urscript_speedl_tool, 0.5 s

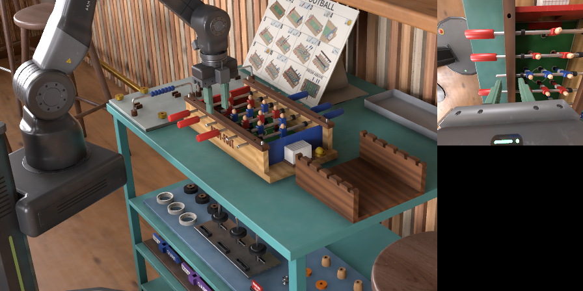R -55 774 1709, 0 100 0, 82 0 57, 36. Base. Camera 897, -3 46 89, 100 7 0

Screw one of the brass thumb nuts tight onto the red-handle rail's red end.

speedl(in_tool([0.222, -0.023, 0.000, -0.01, 0.01, -1.11]), a=5)
rq_move(172)
set_base([0.000, 0.000, 0.000])
